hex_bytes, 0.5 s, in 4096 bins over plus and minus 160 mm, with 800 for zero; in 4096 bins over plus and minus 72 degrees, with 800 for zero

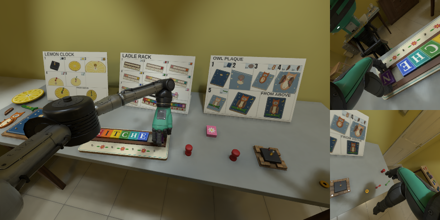R 474 224 183, 0 100 -1, 84 1 54, 96, tips 15 -12 123, 21 106 124, 4 106 125, -13 107 122, -28 104 102. L -37 461 378, 0 100 0, 14 0 99, 41, tips 16 -19 124, 24 -75 125, 6 -74 125, -10 -43 56, -22 -42 51. Base. Head 11 32. Camera 494, -2 63 77, 100 3 0

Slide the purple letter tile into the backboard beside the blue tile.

8008008008008008000008008008008008008008008008008008008008008008008008008008008008006DD7E98687FE8027B27FE80179980080180F8387F8807826800800800800800
